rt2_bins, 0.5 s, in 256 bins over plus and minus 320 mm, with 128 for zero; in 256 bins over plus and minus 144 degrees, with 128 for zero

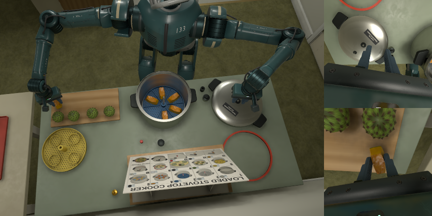R 419 -545 829, 1 0 -100, 53 -85 1, 30. L 360 360 1020, 0 -1 -100, 1 -100 1, 32. Base. Camera 777 60 1962, -34 -4 -94, -13 99 1

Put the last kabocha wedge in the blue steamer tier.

0 127 156 166 128 128 138 207 128 128 128 128 128 128 182 128 128 128
